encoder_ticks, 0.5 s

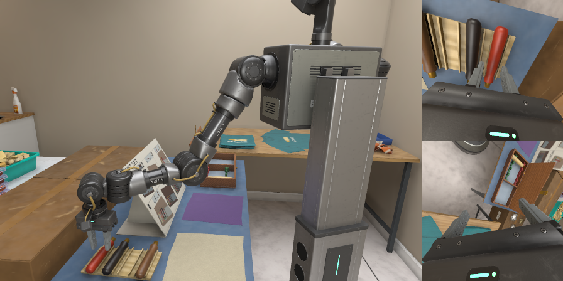R joints 110 11 -138 44 -53 70 120, 677 -193 440, -14 43 -89, -28 85 45, 110. L joints -3 28 103 65 -11 -95 -114, 11 766 57, 5 -3 -100, 39 92 -1, 37. Torso joints 914. Base. Camera -805 635 622, 93 -26 -27, -27 -96 1
3299,2169,478,2546,1440,2847,3416,110,2016,2368,3220,2784,1926,969,756,37,914,0,0,2048

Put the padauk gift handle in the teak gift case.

3299,2169,478,2546,1440,2847,3416,110,2008,2369,3213,2726,1928,1028,760,37,914,0,0,2048
